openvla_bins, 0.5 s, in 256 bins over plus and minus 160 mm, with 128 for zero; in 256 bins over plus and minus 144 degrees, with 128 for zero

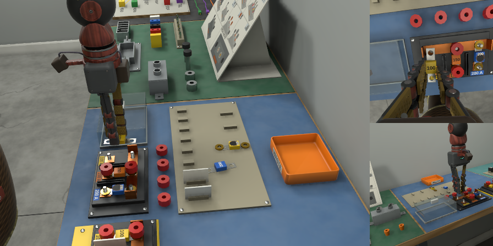R -148 20 845, 4 81 58, 1 58 -81, 18. Camera 583, -4 -82 -57

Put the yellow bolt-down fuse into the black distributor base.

126 144 137 128 126 127 22
